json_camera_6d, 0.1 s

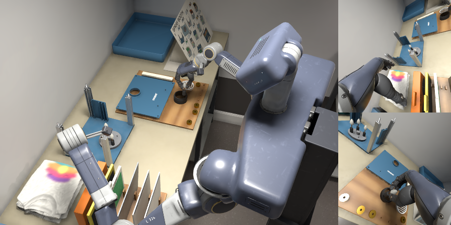R 72 -127 1672, 0 69 72, -96 -21 20, 9, tips 15 34 124, 24 56 125, 6 60 126, -10 43 56, -22 42 51. L -295 138 1219, 0 70 72, 37 67 -65, 96, tips 15 12 123, 21 -106 124, 4 -106 125, -13 -107 122, -28 -104 102. Base. Camera 2055, 0 -69 -72
{"right": {"position": [0.072, -0.127, 1.672], "rotation": [-0.287, 0.692, -0.662, -0.958, -0.206, 0.200], "gripper": 0.009, "thumb": [0.015, 0.034, 0.124], "index": [0.024, 0.056, 0.125], "middle": [0.006, 0.060, 0.126], "ring": [-0.010, 0.043, 0.056], "little": [-0.022, 0.042, 0.051]}, "left": {"position": [-0.295, 0.138, 1.219], "rotation": [0.929, -0.270, 0.255, 0.371, 0.666, -0.647], "gripper": 0.096, "thumb": [0.015, 0.012, 0.123], "index": [0.021, -0.106, 0.124], "middle": [0.004, -0.106, 0.125], "ring": [-0.013, -0.107, 0.122], "little": [-0.028, -0.104, 0.102]}, "base": [0.000, 0.000, 0.000]}

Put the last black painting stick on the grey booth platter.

{"right": {"position": [0.039, -0.102, 1.638], "rotation": [-0.285, 0.689, -0.666, -0.958, -0.204, 0.199], "gripper": 0.000, "thumb": [0.015, 0.046, 0.121], "index": [0.023, 0.052, 0.123], "middle": [0.006, 0.051, 0.122], "ring": [-0.011, 0.044, 0.055], "little": [-0.022, 0.042, 0.051]}, "left": {"position": [-0.295, 0.138, 1.219], "rotation": [0.929, -0.270, 0.255, 0.371, 0.666, -0.647], "gripper": 0.096, "thumb": [0.015, 0.012, 0.123], "index": [0.021, -0.106, 0.124], "middle": [0.004, -0.106, 0.125], "ring": [-0.013, -0.107, 0.122], "little": [-0.028, -0.104, 0.102]}, "base": [0.000, 0.000, 0.000]}
